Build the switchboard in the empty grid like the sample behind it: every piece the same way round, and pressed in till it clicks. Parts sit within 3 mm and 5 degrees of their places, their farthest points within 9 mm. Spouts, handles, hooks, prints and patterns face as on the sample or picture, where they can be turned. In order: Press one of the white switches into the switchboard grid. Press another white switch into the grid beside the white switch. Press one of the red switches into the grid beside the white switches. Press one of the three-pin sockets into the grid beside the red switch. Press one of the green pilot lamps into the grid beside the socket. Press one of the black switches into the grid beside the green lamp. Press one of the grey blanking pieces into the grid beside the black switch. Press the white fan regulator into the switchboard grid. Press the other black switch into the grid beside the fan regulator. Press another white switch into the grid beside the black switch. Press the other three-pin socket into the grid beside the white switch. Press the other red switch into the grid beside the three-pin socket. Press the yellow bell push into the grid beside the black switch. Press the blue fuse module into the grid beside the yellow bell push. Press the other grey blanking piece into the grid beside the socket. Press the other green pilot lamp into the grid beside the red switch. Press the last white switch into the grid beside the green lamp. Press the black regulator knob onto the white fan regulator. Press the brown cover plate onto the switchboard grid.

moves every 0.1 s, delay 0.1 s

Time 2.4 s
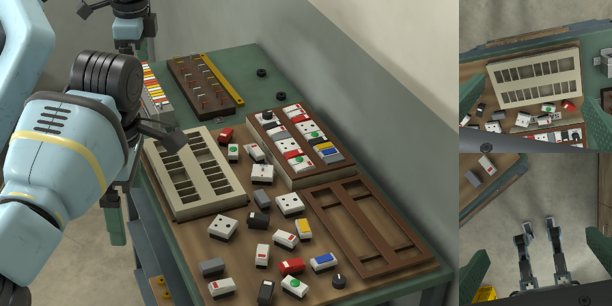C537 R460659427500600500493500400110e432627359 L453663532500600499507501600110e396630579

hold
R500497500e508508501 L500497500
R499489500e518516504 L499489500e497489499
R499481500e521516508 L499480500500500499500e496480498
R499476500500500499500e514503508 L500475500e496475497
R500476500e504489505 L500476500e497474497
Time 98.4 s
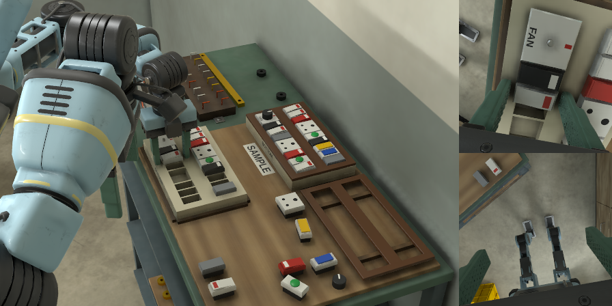C537 R460646427500600500493500400110e438626362 L465722540500600500594500534056e405665590

hold
hold
L500495500500501500500
L502490499500503500500
L508487496500511500500
L514488492500519500500e515495495
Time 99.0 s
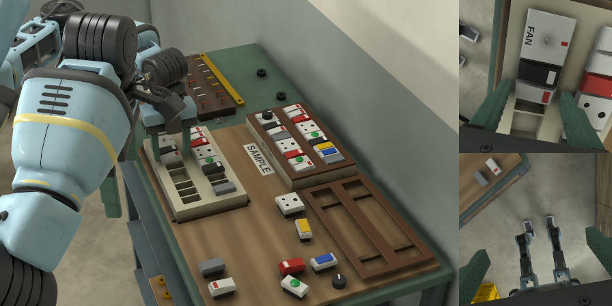C537 R460646427500600500493500400110e438626362 L465720540500600500595500531056e405665590

L519492489500526500500e520496492
L522497488500531500500e521498491
L523500487499534500500
L523501487500534500500
L523500487500534500500
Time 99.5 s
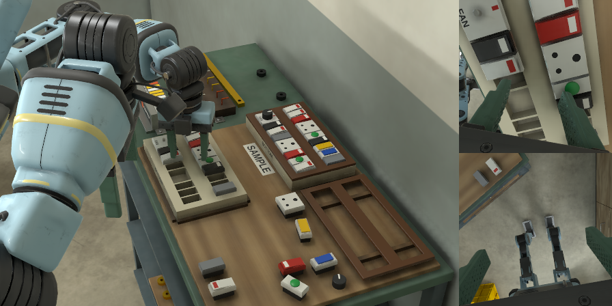C537 R460646427500600500493500400110e438626362 L476717534500600500597500478056e416663585

L524500487500534499500
L524501487500533499500
L523501487500533500500e521498485
L523500487500534500500e521497484
L524499487500534499500e518498485
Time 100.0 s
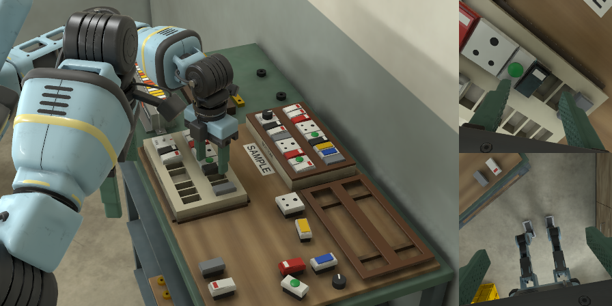C537 R460646427500600500493500400110e438626362 L489717527499600500566501425056e428664577

L523500487500534499500
L523500487500534500500
L523501487500534500500
L524500487499534500500
L524500487499534499500
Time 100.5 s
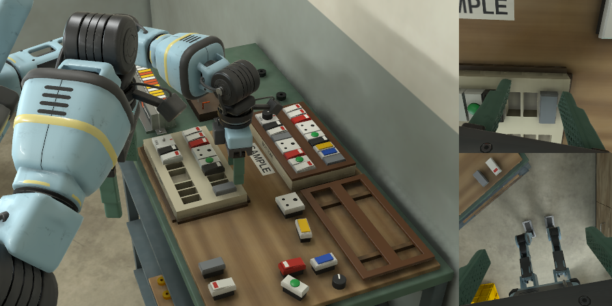C537 R460646427500600500493500400110e438626362 L501717520499600500509500400056e438664567

L523500487500534499500
L523500488500534499500
L524500488500534499500
L524500487500534499500
L523500487500534500500
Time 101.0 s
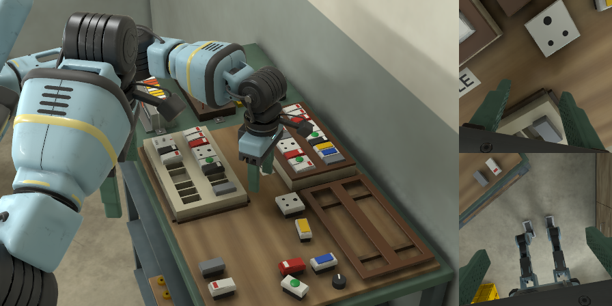C537 R460646427500600500493500400110e438626362 L514717513500600500449500414056e447664555

L523500487500533500500
L523500487500532499500
L520500489500529499500
L516500491500524499500
L510500495500515500500
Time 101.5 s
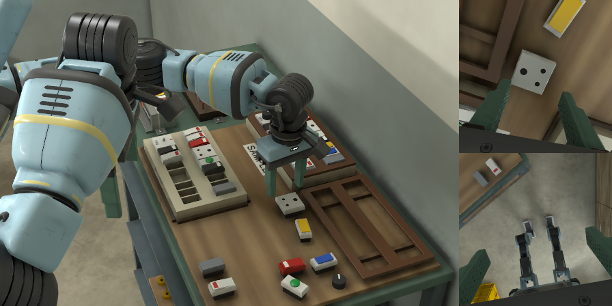C537 R460646427500600500493500400110e438626362 L525717506500600500410500455056e454664540

L505500498500507500500
hold
L501500500500501499500
hold
L500500500500500500500
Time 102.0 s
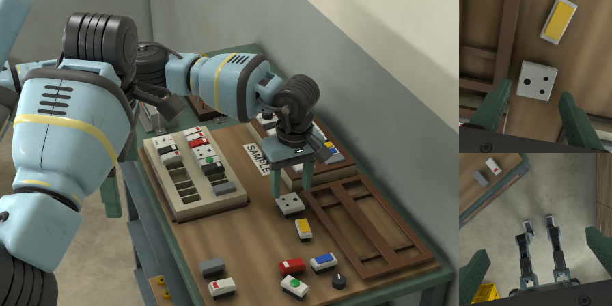C537 R460646427500600500493500400110e438626362 L527717505500600500406500465056e456664536

L500502500
L499507500
L499513500
L500517500500501500500
L500516500
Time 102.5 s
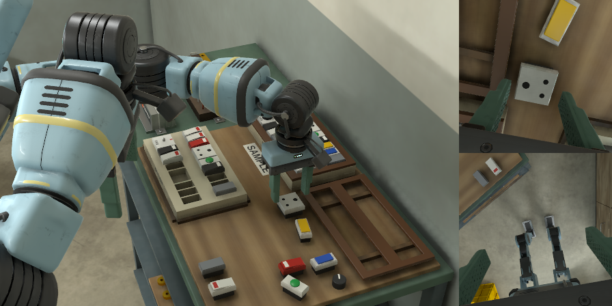C537 R460646427500600500493500400110e438626362 L527720505500600500406500465056e456665536

L500512500
L500508500
hold
hold
L500500500500500500460
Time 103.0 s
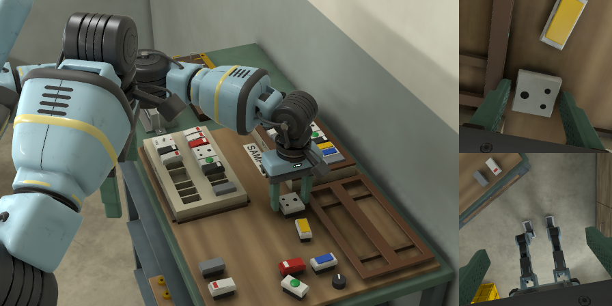C537 R460646427500600500493500400110e438626362 L527725505500600500406500466056e456668536

L500500500500500500460
L500500500500500500460
hold
hold
L500500500500500500460
L500500500500500500490
L500500500500500500490
L500500500500500500490
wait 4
L500494500
L499486500
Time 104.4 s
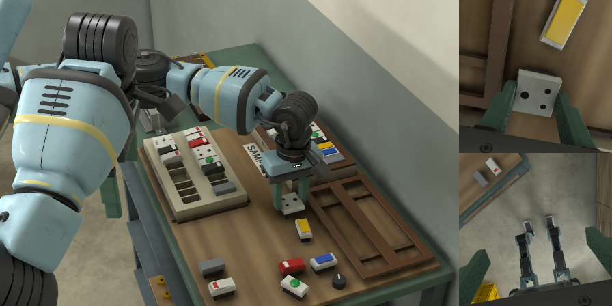C537 R460646427500600500493500400110e438626362 L527725505500600500406500466044e456668536

L493475502
L484469506e492482523
L471474512
L458486516
L450496518
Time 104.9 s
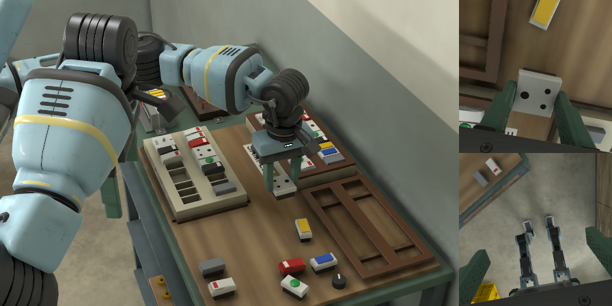C537 R460646427500600500493500400110e438626362 L520713507501600500406501466044e452661545

L447499519
L446500519
L446500519
L446501520
L447501520
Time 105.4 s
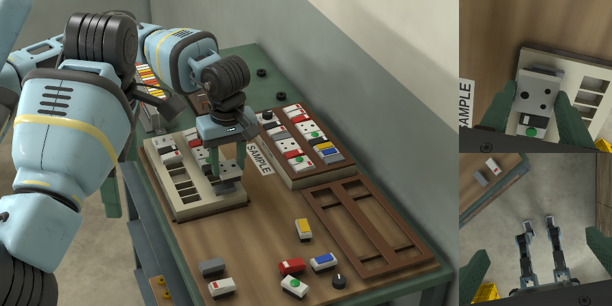C537 R460646427500600500493500400110e438626362 L493712518501600500406501466044e435662570

L453501517
L461501514e470497520
L475502509
L487502504
L495502501
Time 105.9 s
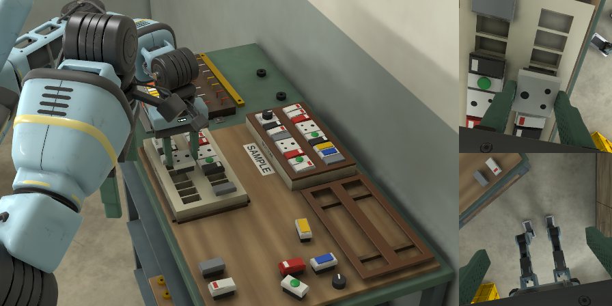C537 R460646427500600500493500400110e438626362 L471712526500600500406500466044e418662584

hold
hold
hold
L500506500
L500511500
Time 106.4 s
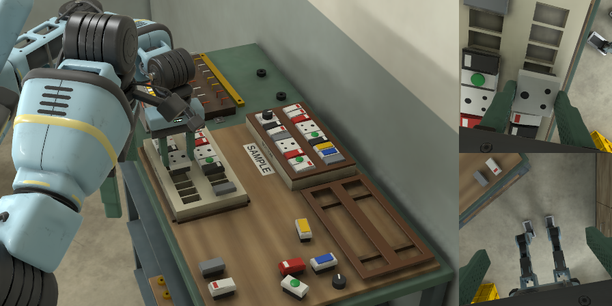C537 R460646427500600500493500400110e438626362 L470713527500600500406500466044e418662584

L500512501
L501510501
L501510500
L500511500
L500512500
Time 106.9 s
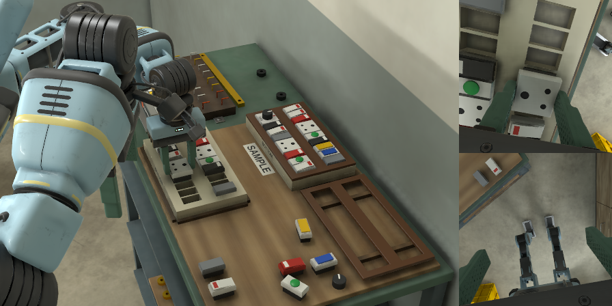C537 R460646427500600500493500400110e438626362 L470719527500600500406500466044e418664584

L500514500
L500516500
L500517500
L500519501
L500516500
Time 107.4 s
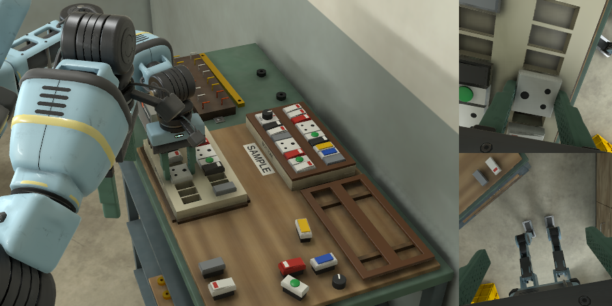C537 R460646427500600500493500400110e438626362 L470722527500600500406500466044e417665584

hold
L500517500
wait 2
L500508500
L500501500501500501512
L500500500
L500500500500500500500
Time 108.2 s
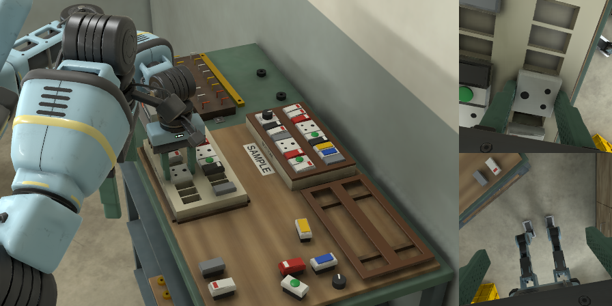C537 R460646427500600500493500400110e438626362 L470722527500600500406500466046e418665584

L500499500
hold
hold
hold
L500495499
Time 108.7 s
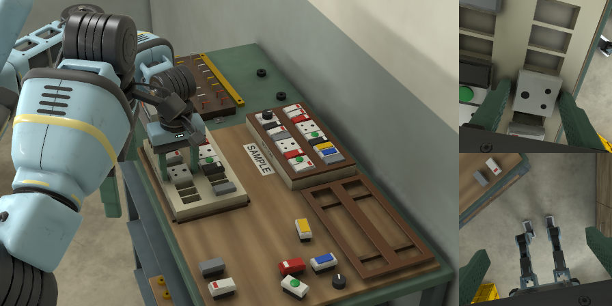C537 R460646427500600500493500400110e438626362 L470722527500600500406500466056e418665584

L501490498500497500500
L506487493500490500500
L512488487500482500500
L517492481500474500500e522495486
L520497478500469501493e526496482
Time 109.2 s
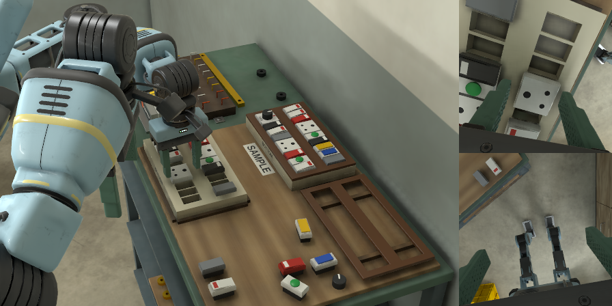C537 R460646427500600500493500400110e438626362 L472717524500600500412500453056e421664582

L521500476500467501500e526498481
L521501476500467500500
L521500476501466499500
L521500476500466500500
L520500476500466500500
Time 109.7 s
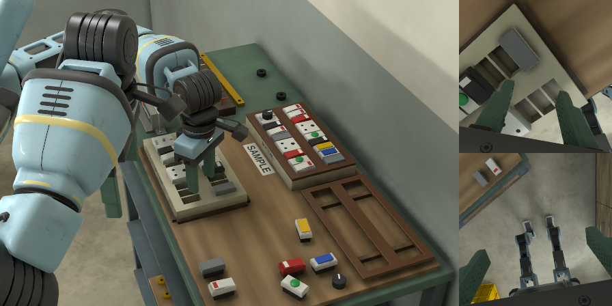C537 R460646427500600500493500400110e438626362 L483717511500600500454500411049e434663571

L521500476500467500500
L521500476500467500500
L521501476500466500500
L521500476500466500500
L521500476500467500500e516497474
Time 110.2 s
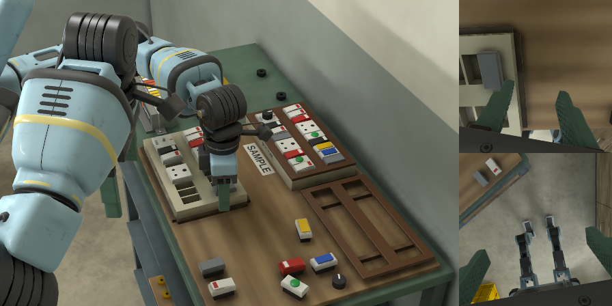C537 R460646427500600500493500400110e438626362 L494717498499600500514500401049e445664558

L521500476500467500500
L521500476501466499500
L520500476501466499500
L520500476500467500500
L521500476500467500500
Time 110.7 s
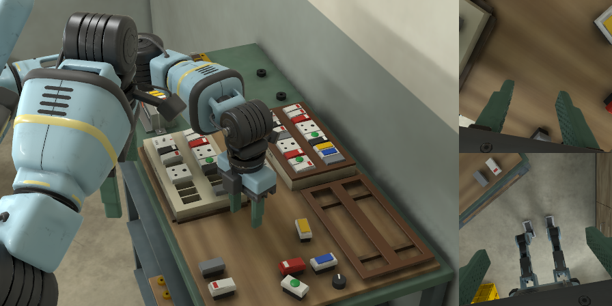C537 R460646427500600500493500400110e438626362 L505717485500600500570500428049e454663543

L521501476500467500500
L521500476500467500500
L521500477500466499500
L521500476500466499500
L521500477500468500500
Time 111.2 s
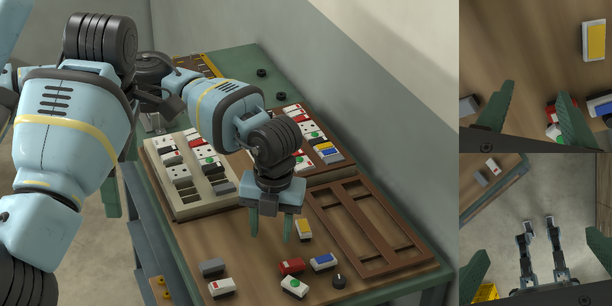C537 R460646427500600500493500400110e438626362 L516717472500600500598500482049e459663524

L518500480500472500500
L514500484500478499500
L509500490500486499500
L505500495500493500500
hold
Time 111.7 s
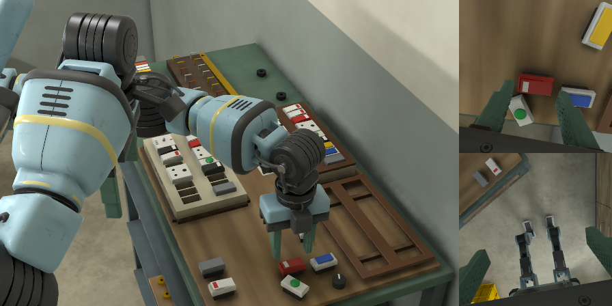C537 R460646427500600500493500400110e438626362 L524717462500600500596500528049e459663504

hold
hold
L500507500500498499500
L500514500500496499500
L499517500500497500500
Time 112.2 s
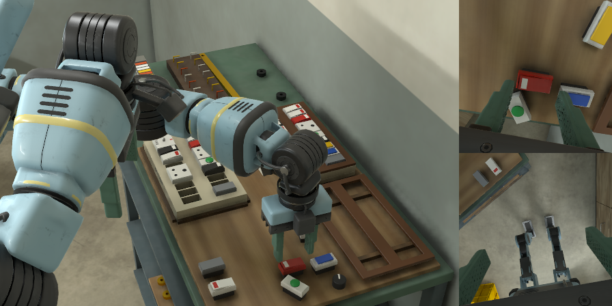C537 R460646427500600500493500400110e438626362 L525718462500600500595500531049e459664503

L499516500
L500512499500499500500
L500508499
hold
hold
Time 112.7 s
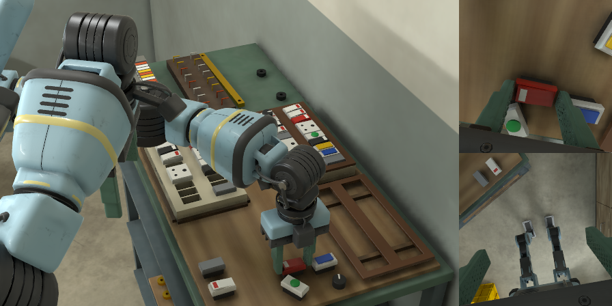C537 R460646427500600500493500400110e438626362 L524725461500600500594500534049e459667503

hold
L500500501500500500460
L500500500500500500460
L500500500500500500460
L500500500500500500490
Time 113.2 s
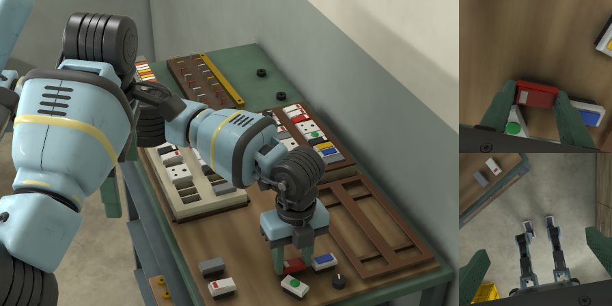C537 R460646427500600500493500400110e438626362 L524725462500600500594500534044e459667504

L500500500500500500490
L500500500500500500490
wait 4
L500495500
L500488500500501500500
L498476503500504500500
L496469506500509500500
L492473512500517500500
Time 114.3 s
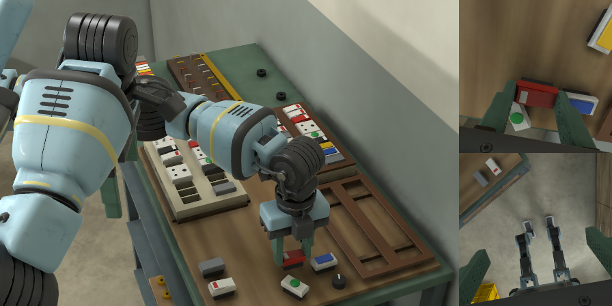C537 R460646427500600500493500400110e438626362 L524718462501600500595499530044e459665505

L488485517500526500500
L485494521500530500500
L485498522500532501500
L484500522500533501500
L484500521500533500500
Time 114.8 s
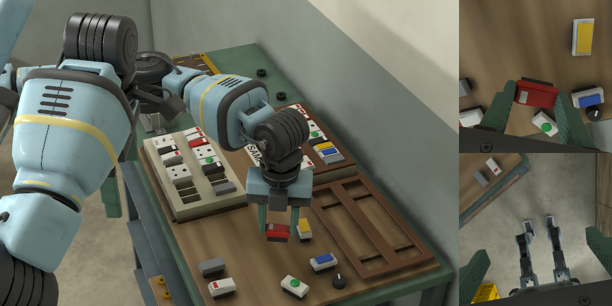C537 R460646427500600500493500400110e438626362 L517712472500600500598500480044e459661521

L484500521500532500500
L484500521500532500500
L483500521500532500500e491499529
L482500521500533500500e490497528
L482500520500533500500
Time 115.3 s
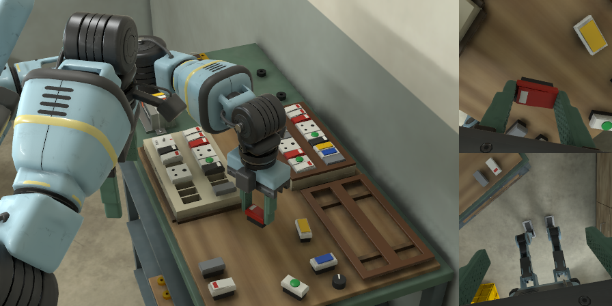C537 R460646427500600500493500400110e438626362 L509712484501600500569499428044e455662538

L482500520500532500500
L482501520500532501500
L481500520500533501500
L480500520500533500500
L480500520500532500500
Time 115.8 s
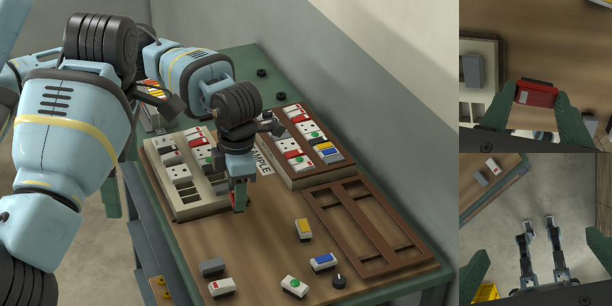C537 R460646427500600500493500400110e438626362 L499712495500600500515500401044e449662552

L480500520500532500500
L479500519500533500500
L479500519500533500500
L479500519500533501500e482497521
L478500519500533501500
